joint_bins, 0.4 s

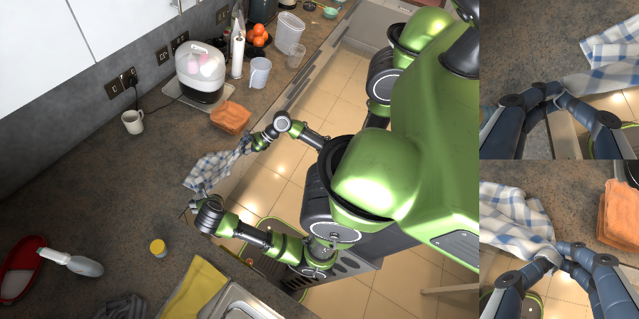R joints -10 -21 127 32 -80 65, 449 -115 1019, 64 0 -77, 31 -91 26, 0, tips 0 -6 144, 12 4 146, -12 2 147. L joints 16 -19 126 41 -97 45, 450 225 1019, 63 0 -77, -32 -91 -26, 0, tips 0 4 145, 12 -6 147, -12 -3 146. Torso joints 774. Base. Camera 180 474 1903, 23 -49 -84, -84 -54 9

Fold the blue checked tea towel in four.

130 134 121 129 125 127 1 128 128 128 128 128 128 128 128 128 126 133 122 127 129 130 0 128 128 128 128 128 128 128 128 128 128 64 134 129
